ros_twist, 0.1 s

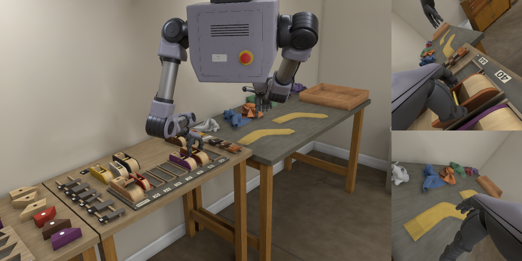R 627 -9 1017, -6 4 -100, 99 -11 -6, 96, tips 15 -12 123, 26 105 124, 5 106 125, -16 106 122, -40 102 103. L 303 277 909, 4 6 -100, -87 49 -1, 47, tips 14 -16 124, 23 -78 125, 5 -78 125, -12 -43 56, -28 -40 51. Base. Camera -1220 -233 1698, 88 29 -39, 28 -96 -6

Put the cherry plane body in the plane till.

right_twist: {linear: {x: 0.000, y: 0.000, z: 0.000}, angular: {x: 0.00, y: 0.00, z: 0.00}}
right_gripper: {position: 0.096}
right_thumb: {thumb_x: 0.000, thumb_y: 0.000, thumb_z: 0.000}
right_index: {index_x: 0.000, index_y: 0.000, index_z: 0.000}
right_middle: {middle_x: 0.000, middle_y: 0.000, middle_z: 0.000}
right_ring: {ring_x: 0.000, ring_y: 0.000, ring_z: 0.000}
right_little: {little_x: 0.000, little_y: 0.000, little_z: 0.000}
left_twist: {linear: {x: 0.009, y: 0.020, z: -0.021}, angular: {x: -0.17, y: 0.05, z: 0.00}}
left_gripper: {position: 0.033}
left_thumb: {thumb_x: 0.000, thumb_y: 0.000, thumb_z: 0.000}
left_index: {index_x: 0.000, index_y: 0.000, index_z: 0.000}
left_middle: {middle_x: 0.000, middle_y: 0.000, middle_z: 0.000}
left_ring: {ring_x: 0.000, ring_y: 0.000, ring_z: 0.000}
left_little: {little_x: 0.000, little_y: 0.000, little_z: 0.000}
cmd_vel: {linear: {x: 0.000, y: 0.000}, angular: {z: 0.00}}
